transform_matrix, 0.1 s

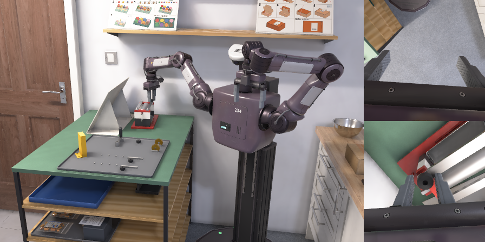R -53 -786 141, 0 0 -100, 99 16 0, 33. L 259 164 384, 0 0 -100, 0 100 0, 110. Base. Camera 1447 941 779, -68 -66 -33, -70 72 2
right matrix: -0.164 0.986 -0.002 -0.053 0.986 0.164 0.001 -0.786 0.001 -0.001 -1.000 0.141; gripper: 0.033
left matrix: -1.000 0.001 -0.002 0.259 0.001 1.000 0.001 0.164 0.002 0.001 -1.000 0.384; gripper: 0.110
base: 0.000 0.000 0.000

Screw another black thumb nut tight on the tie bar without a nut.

right matrix: -0.161 0.987 -0.001 -0.052 0.987 0.161 0.001 -0.785 0.001 -0.001 -1.000 0.150; gripper: 0.038
